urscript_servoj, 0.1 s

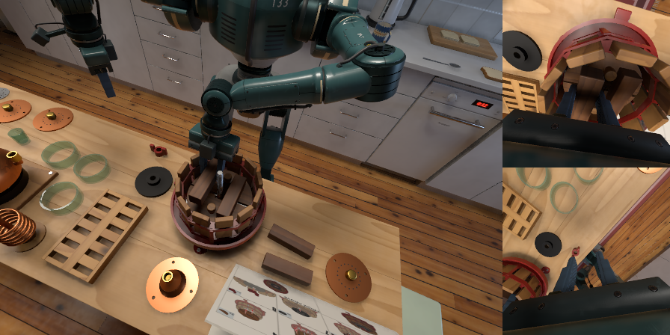R joints 115 83 -104 128 -82 97 -88, 329 -339 244, 1 -3 -100, -73 -69 1, 34. L joints 98 11 -108 96 -96 70 77, 453 -23 145, 21 -4 -98, 17 99 -1, 33. Torso joints 421. Base. Camera 796 91 653, -60 -2 -80, -18 98 11
servoj([2.0051, 1.4410, -1.8210, 2.2402, -1.4381, 1.6927, -1.5316]) # right
rq_move(176) # right
servoj([1.7137, 0.1899, -1.8828, 1.6812, -1.6735, 1.2150, 1.3500]) # left
rq_move(178) # left
set_torso([0.421])
set_base([0.000, 0.000, 0.0000])

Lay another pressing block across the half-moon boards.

servoj([1.7074, 0.1804, -1.8887, 1.6682, -1.6757, 1.2184, 1.3549]) # left
rq_move(255) # left
set_base([0.000, 0.000, 0.0003])
